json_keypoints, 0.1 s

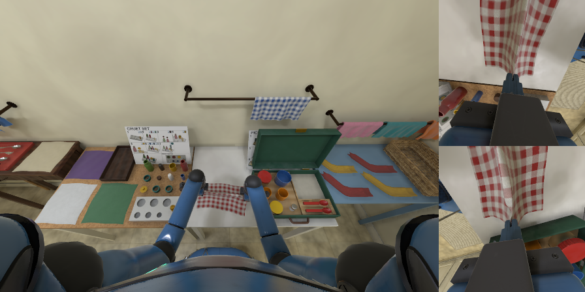R 455 -158 92, 5 0 -100, 99 -10 5, 2. L 483 107 104, 7 0 -100, -99 11 -7, 2. Base. Head 0 50. Camera 152 0 961, 62 0 -78, 0 -100 0
{"right": {"points": [449.0, -157.7, 211.5, 444.2, -156.6, 91.1, 466.3, -158.7, 92.3]}, "left": {"points": [474.6, 107.7, 224.0, 472.2, 108.4, 103.6, 494.0, 106.1, 105.1]}, "base": [0.0, 0.0, 0.000], "head": [0.002, 0.874]}

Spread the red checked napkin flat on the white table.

{"right": {"points": [446.1, -159.5, 229.1, 443.2, -158.6, 108.5, 467.4, -161.6, 110.4]}, "left": {"points": [483.1, 105.6, 243.0, 484.4, 105.2, 122.5, 505.5, 101.6, 124.7]}, "base": [-0.1, -0.1, 0.000], "head": [-0.001, 0.874]}
